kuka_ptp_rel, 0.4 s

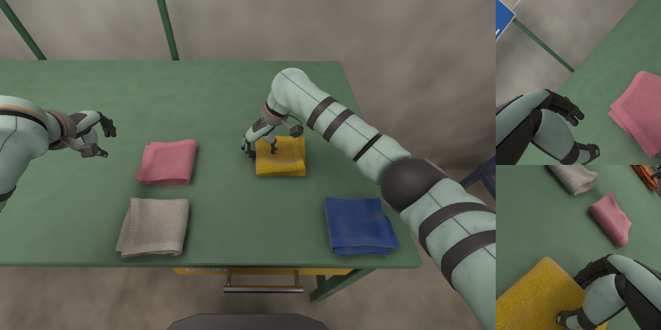R joints 68 20 -42 62 99 -100 -18, 563 -39 841, 0 -26 -96, 0 96 -26, 42, tips 12 12 104, 18 66 106, 4 66 105. L joints 26 50 -2 124 69 -105 66, 501 308 949, 14 0 -99, -99 0 -14, 39, tips 13 -14 104, 18 -65 105, 4 -65 105. Torso joints 227. Base. Head 0 45. Camera 149 1 1342, 60 0 -80, 0 -100 0

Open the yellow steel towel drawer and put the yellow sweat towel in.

R: PTP_REL {A1 -0.20, A2 0.38, A3 0.12, A4 0.20, A5 0.16, A6 -0.12, A7 -0.19}
R: GRIP(28.4)
R: SET_thumb({thumb_x 0.1, thumb_y 2.9, thumb_z 0.1})
R: SET_index({index_x 0.0, index_y -5.8, index_z 0.0})
R: SET_middle({middle_x 0.0, middle_y -4.9, middle_z 0.0})
L: GRIP(38.7)
